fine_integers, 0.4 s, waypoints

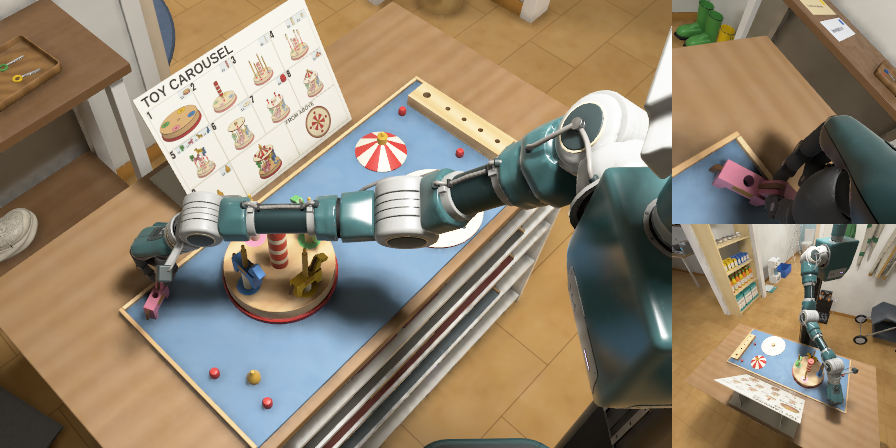R 694 -290 70, 3 8 -100, 93 -37 -1, 3, tips 15 33 125, 16 58 126, 6 44 72, -10 40 63, -21 40 57. Base. Camera 392 365 1193, -1 -56 -83, -100 2 1
69360,-29047,7019,-25513,-17384,-1045,296,1506,3277,12453,1646,5757,12551,649,4390,7177,-952,4033,6313,-2089,3953,5691,0,0,0

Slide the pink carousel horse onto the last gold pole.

68998,-28829,8822,-25183,-17809,-1022,0,1593,4208,12202,1699,4758,12267,653,4399,6685,-948,4027,5836,-2014,4057,5346,4,-12,3
